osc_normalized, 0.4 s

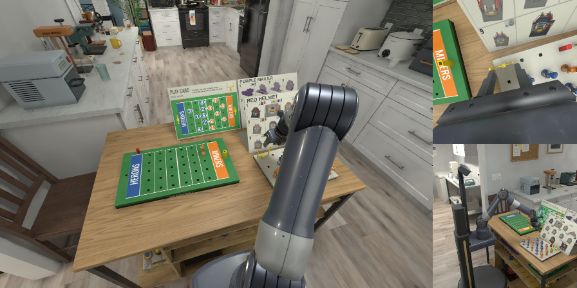R 559 -274 137, 39 2 -92, 6 -100 0, 44. Base. Head -14 44. Camera 21 132 726, 70 -18 -69, -25 -97 0

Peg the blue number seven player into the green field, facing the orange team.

[-0.192, -0.594, -0.053, 0.004, 0.049, 0.005, 0.20, 0.000, 0.000, 0.000, 0.000, 0.000]
